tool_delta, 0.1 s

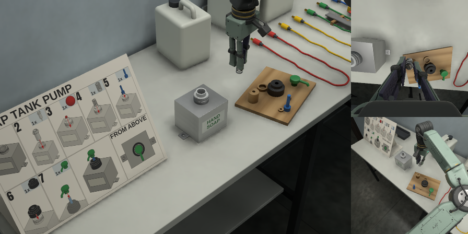R 169 854 1213, 1 100 0, 68 -1 73, 18. Camera 1001, -1 66 75, 100 2 0

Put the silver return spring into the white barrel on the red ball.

R501449486500501500495
